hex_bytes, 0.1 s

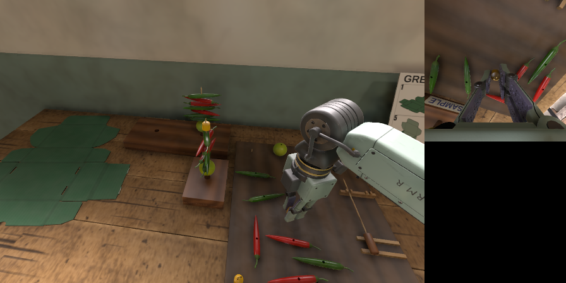R 189 440 271, 0 100 0, 27 0 -96, 16. Base. Camera 1357, 0 65 76, 100 0 0

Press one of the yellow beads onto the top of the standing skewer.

7CA78571680880171EE84800800800
